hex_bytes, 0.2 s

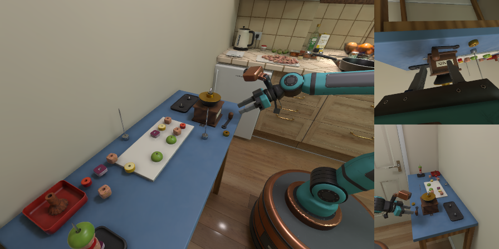R 270 404 699, -79 60 11, -15 0 -99, 50. Camera 475, 2 59 81, 100 -3 0

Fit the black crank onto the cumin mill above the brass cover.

80D7F87FD8027F17E58B1
